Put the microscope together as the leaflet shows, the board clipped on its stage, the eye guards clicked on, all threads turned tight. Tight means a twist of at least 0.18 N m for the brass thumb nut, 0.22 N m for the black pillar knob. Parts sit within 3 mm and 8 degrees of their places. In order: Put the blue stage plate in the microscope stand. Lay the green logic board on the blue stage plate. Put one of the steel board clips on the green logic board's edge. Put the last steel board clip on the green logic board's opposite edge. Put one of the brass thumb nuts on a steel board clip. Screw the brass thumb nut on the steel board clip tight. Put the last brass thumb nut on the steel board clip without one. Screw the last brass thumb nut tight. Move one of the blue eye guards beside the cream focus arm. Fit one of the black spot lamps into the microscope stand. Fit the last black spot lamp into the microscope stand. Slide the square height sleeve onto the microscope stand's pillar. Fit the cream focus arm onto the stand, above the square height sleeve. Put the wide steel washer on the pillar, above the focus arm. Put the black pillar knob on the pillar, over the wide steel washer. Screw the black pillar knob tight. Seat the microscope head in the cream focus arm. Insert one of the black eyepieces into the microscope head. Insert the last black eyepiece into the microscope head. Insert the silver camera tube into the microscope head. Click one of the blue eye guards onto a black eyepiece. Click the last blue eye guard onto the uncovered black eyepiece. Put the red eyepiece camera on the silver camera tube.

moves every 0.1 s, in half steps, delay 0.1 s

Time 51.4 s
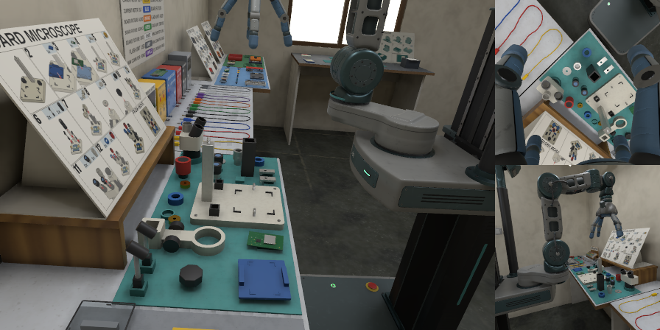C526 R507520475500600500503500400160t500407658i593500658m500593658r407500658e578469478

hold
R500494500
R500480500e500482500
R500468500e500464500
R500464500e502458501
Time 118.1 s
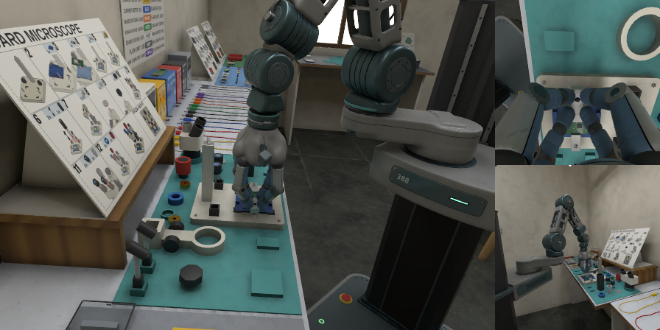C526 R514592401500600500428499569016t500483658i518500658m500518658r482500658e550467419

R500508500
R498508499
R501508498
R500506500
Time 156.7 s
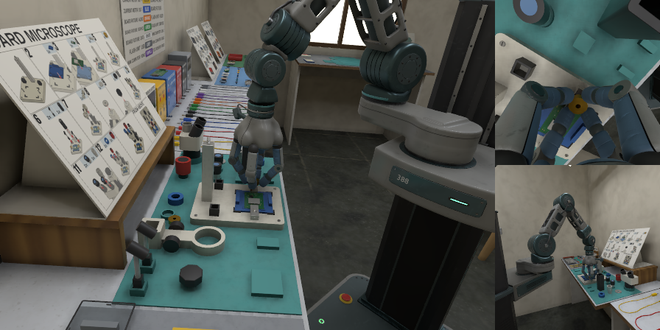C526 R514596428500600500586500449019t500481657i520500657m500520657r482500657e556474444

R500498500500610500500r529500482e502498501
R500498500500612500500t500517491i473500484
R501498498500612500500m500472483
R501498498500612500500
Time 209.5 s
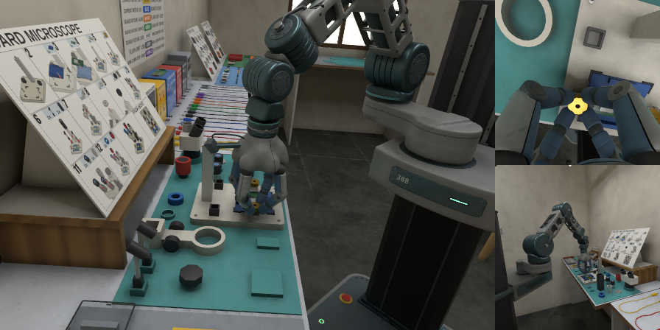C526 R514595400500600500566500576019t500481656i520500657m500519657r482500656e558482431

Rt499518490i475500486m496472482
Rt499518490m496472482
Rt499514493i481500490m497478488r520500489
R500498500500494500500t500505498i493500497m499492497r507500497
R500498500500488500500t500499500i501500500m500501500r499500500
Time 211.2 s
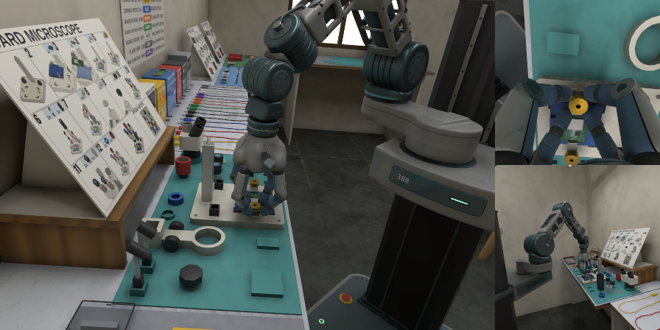C526 R514595400500600500408500538030t500475657i525500657m500524657r476500657e557481431

R499500502500388500500
R500500500500390500500
R501500498500390500500
R500500500500388500500e500502500
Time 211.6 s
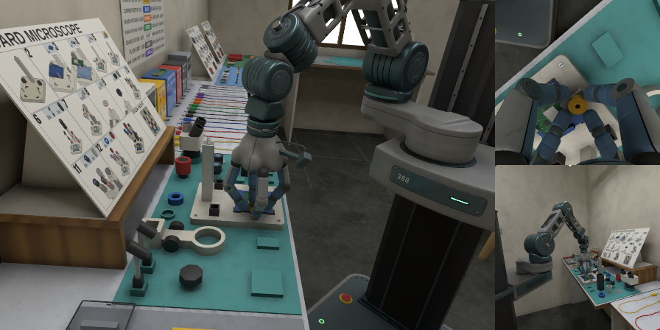C526 R514595400500600500405500468031t500475657i525500657m500525657r476500657e556480431

R500498500500388500500
R500500500502390501500
R500500500502390501500
R500500500500388500500e502502501
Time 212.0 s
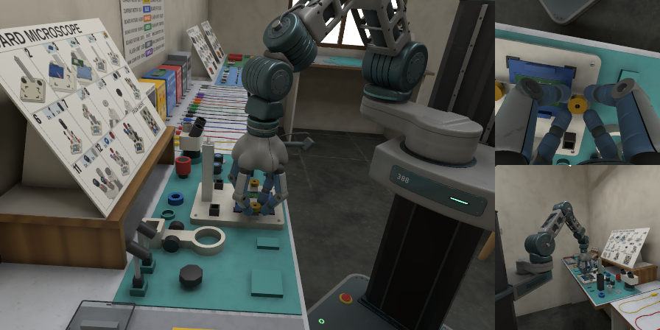C526 R514595400500600500459500409031t500475657i525500657m500525657r476500657e556480431

R500500500500388500500
R502500501500390500500
R500500500500390500500
R500500500500388500500e500500500
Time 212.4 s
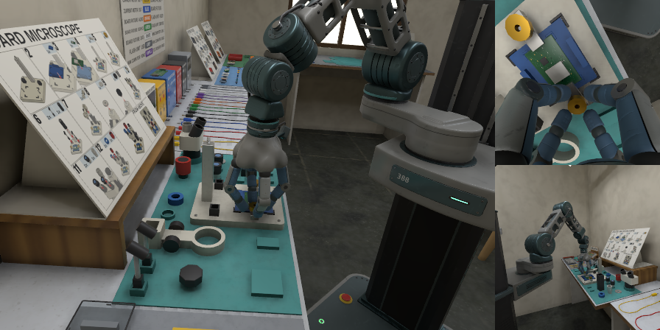C526 R514595400500600500539500408031t500475657i525500657m500525657r476500657e556480431

R500500500500388500500
R500500500502390501500
R500500500502390501500e504502498
R500500500500388500500
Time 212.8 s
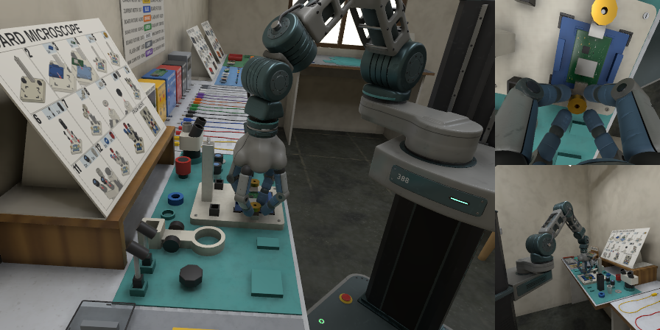C526 R514596400500600500594500465031t500475657i525500657m500525657r476500657e556480431

R502500501500388500500
R500500500500396500500
R499498497500434500500
hold
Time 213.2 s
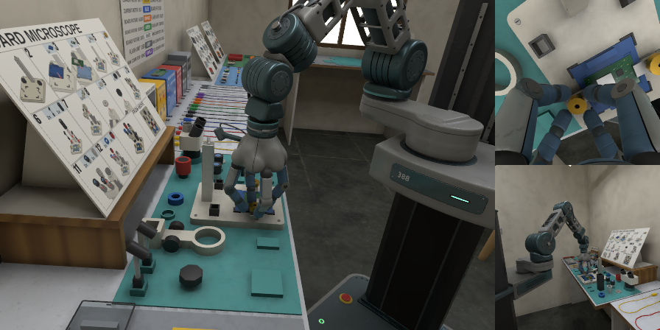C526 R514595400500600500592500540031t500475657i525500657m500525657r476500657e555479430

hold
hold
R500500500500502500500t500505500i495500500m500496500r505500500
R500500500500506500500
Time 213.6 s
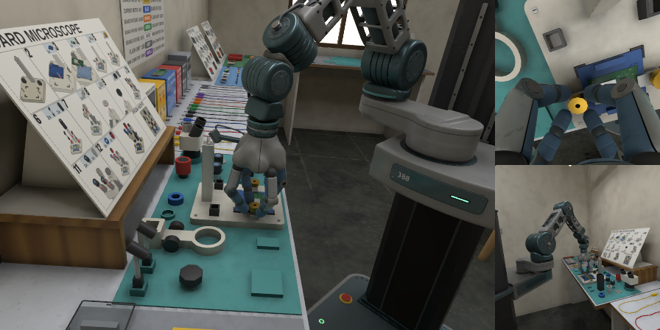C526 R514595400500600500590500544030t500475657i525500657m500525657r476500657e555479430

R500500500500514500500t500505500i495500500m500496500r505500500
R500500500500528500500t500501500i499500500m500495500r505500500
R500500500500562500500i498500500m500499500r501500500
R500500500500594500500t500508496i487500494m500489495r511500494
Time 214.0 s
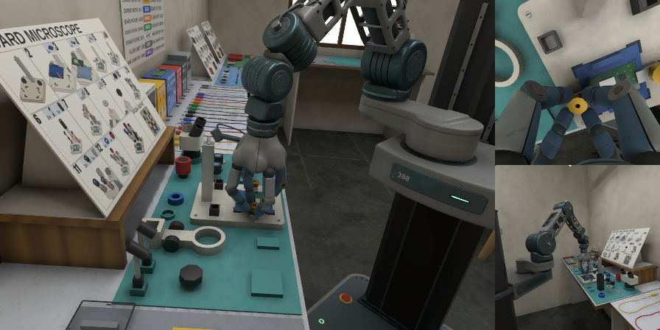C526 R514595400500600500598500520023t500479658i522500658m500521658r480500658e555479430

R500500500500610500500t500516492i476500487m500479488r522500487e503502502
R500500500500612500500t500520489i470500481m500472482r529500481
R502498501500612500500
R500498500500612500500m500473484r528500483
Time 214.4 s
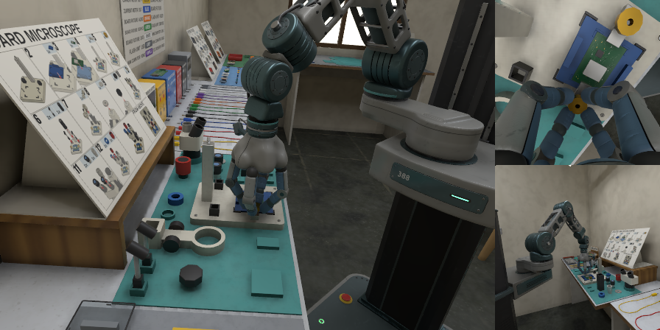C526 R514595400500600500587500451019t500481657i519500657m500519656r481500657e555480430

R502498501500612500500m500474484e505502503
R502498501500614500500
R502498501500614500500
R500498500500612500500
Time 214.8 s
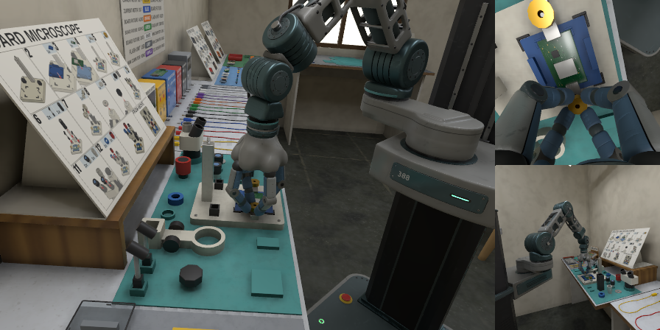C526 R514596400500600500513500401019t500481657i519500657m500519656r481500657e556480431

R501498498500612500500e505502503
R501498498500612500500
R501496498500612500500
R500498500500612500500
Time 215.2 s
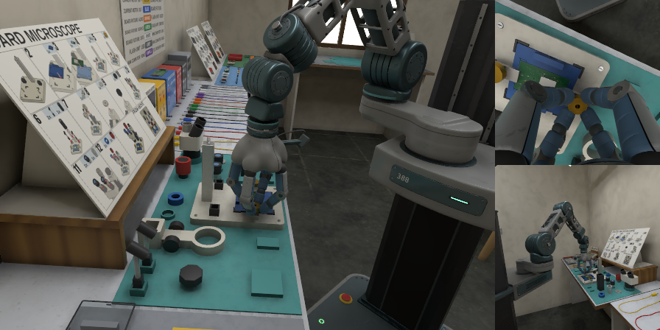C526 R514596400500600500444500417019t500481657i519500657m500519656r481500657e556480431

R500498500500612500500e505502503
R501498498500612500500
R501498498500612500500
R500498500498612499500
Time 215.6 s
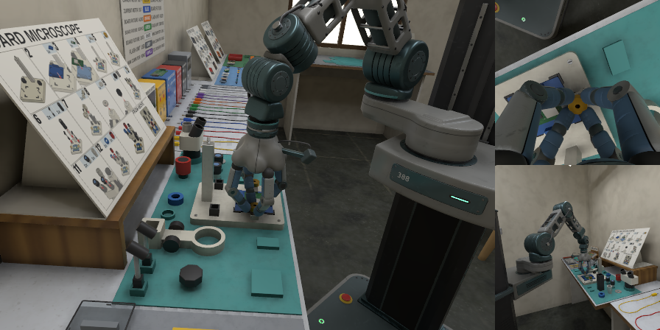C526 R514596400500600501400500496019t500481657i519500657m500519656r481500657e556480430

R500496500499614502500e505502503
R500496500499614502500
R500498500500612500500
R500498500500612500500
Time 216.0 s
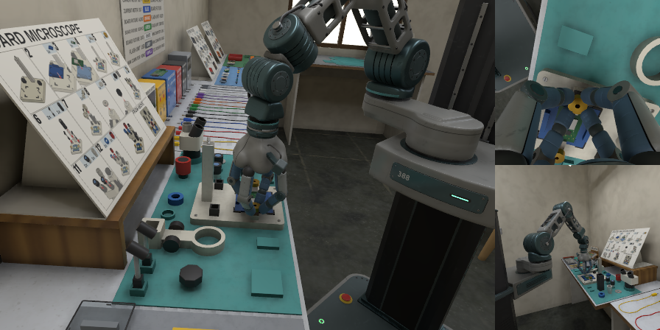C526 R514596400500600500429500571019t500481657i519500657m500519656r481500657e556481431

R500496500500612500500e505502503
R500496500499612502500
R500496500499612502500
R500496500500614500500e503502502
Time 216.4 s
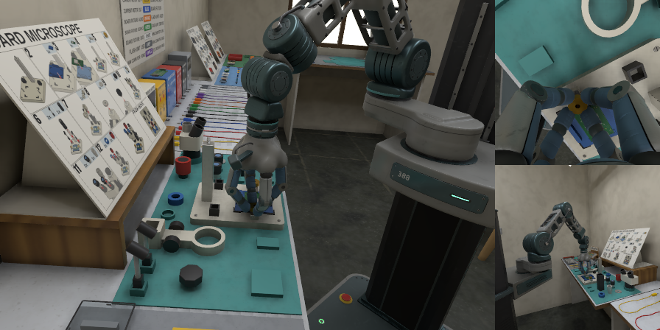C526 R514596400500600500494500600019t500481657i519500657m500519656r481500657e557481431

R500496500500614500500
R500496500500604500500
R500496500500566500500
hold
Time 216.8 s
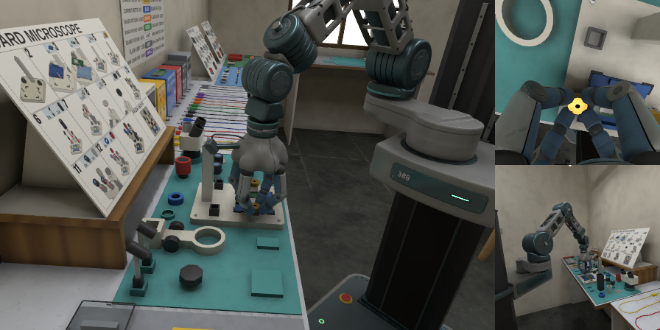C526 R514596400500600500567500574019t500481657i519500657m500519656r481500657e557481431

R500496500500504500500
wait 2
Ri472499483r528499483
Ri472499483r528499483
Ri472499482r528499482
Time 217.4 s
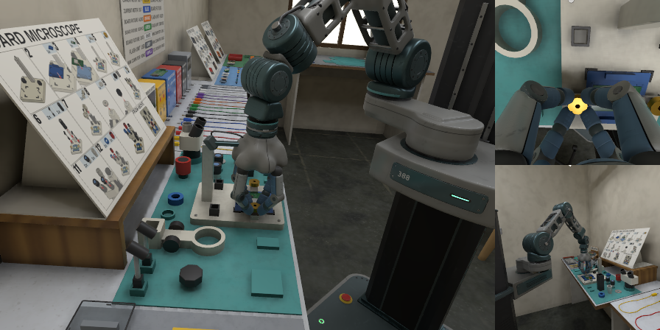C526 R514596400500600500569500573019t500481657i519500657m500519656r481500657e557481431

R500494500i472499482r528499482
Ri472499483r528499483
Ri472499483r528499483
Ri472499482r528499482
Ri471499482r528499482
R500494500500498500500t500509496i485499493m500486493r515499493
R500494500500494500500t500499500i500500501m500499500r500500501
R500494500500484500500t500498500i502500500m500502500r498500500
R500496500500472500500t500497499i503500499m500503499r497500499
R500500500500448500500t500498500m500502499e503502502
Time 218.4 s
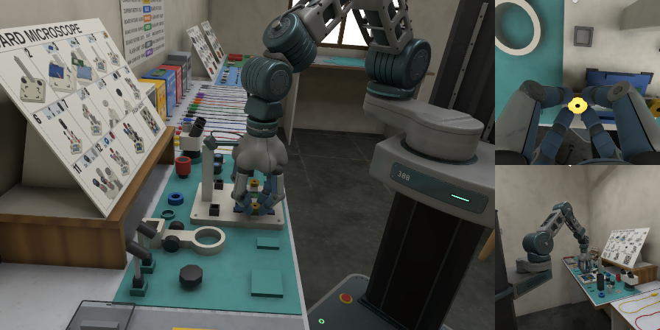C526 R514595400500600500562500578024t500479657i522500658m500522657r479500658e557481431

R502502501500418500500
R502500501500398500500t500499500i501500500r499500500
R500500500500390500500i501500500r498500500
R499502502500388500500t500499500i501500500m500501500e502502501
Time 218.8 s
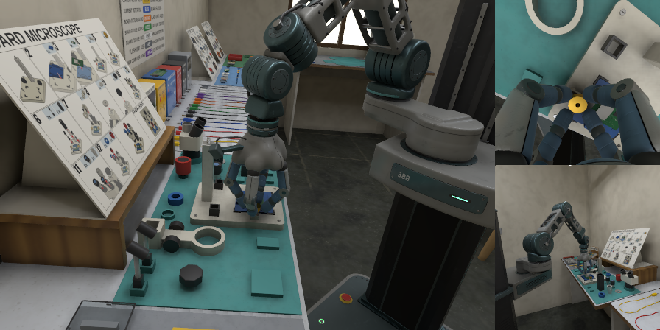C526 R514595400500600500495500600027t500477657i523500657m500523657r477500657e556480431

R500500500500388500500t500498501i501500501m500502501
R502498501500390500500
R501500498500390500500
R500500500500390500500i501500500e500502500
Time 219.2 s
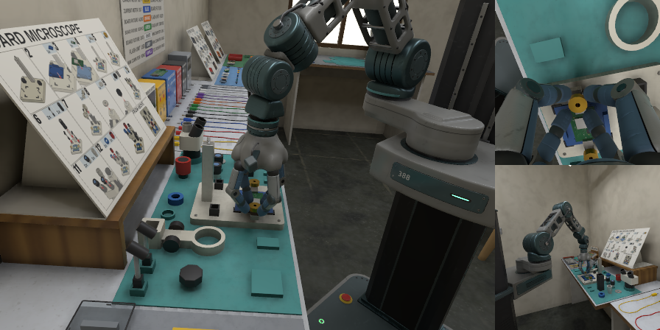C526 R514595400500600500431500572030t500475657i524500658m500524657r476500657e556480431

R500500500500388500500r499500501
R502500501500388500500
R500500500500390500500
R500500500501390498500e500502500
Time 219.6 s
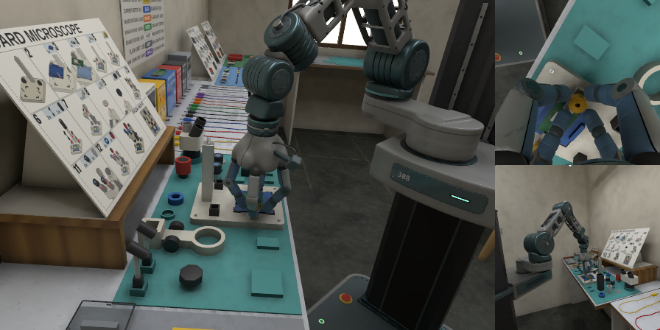C526 R514595400500600500401500488030t500475657i525500658m500525657r475500658e556480431

R498498499500390500500
R500500500500388500500
R500500500500388500500
R500500500500390500500e500498500
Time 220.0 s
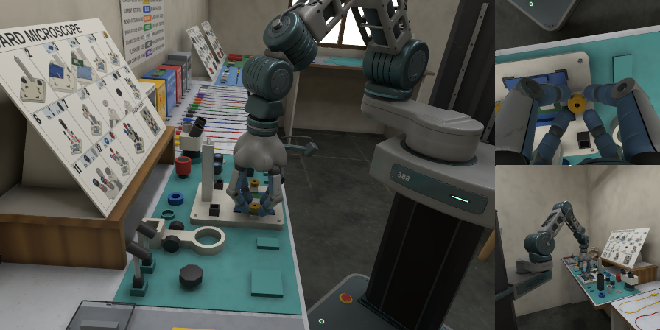C526 R514595400500600500441500419030t500475657i525500658m500525657r475500658e556480431

R500500500500390500500
R500500500502388501500
R501500498502388501500e504500498
R500500500500390500500
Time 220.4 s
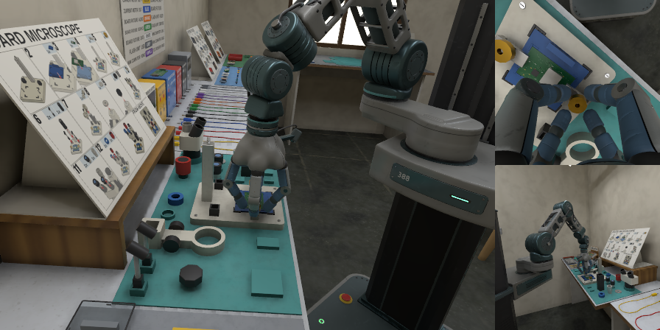C526 R514595400500600500519500402030t500475657i525500658m500525657r475500658e556479431

R502500501500390500500
R500500500500390500500
R500500500500390500500e503500502
R500498500500388500500
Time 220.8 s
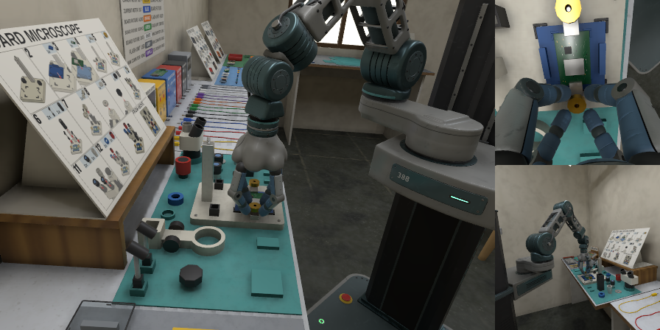C526 R514595400500600500578500438030t500475657i525500658m500525657r475500658e556479431

R500500500500388500500
R498500499500390500500
R498500499500390500500e503502499
R500500500500414500500
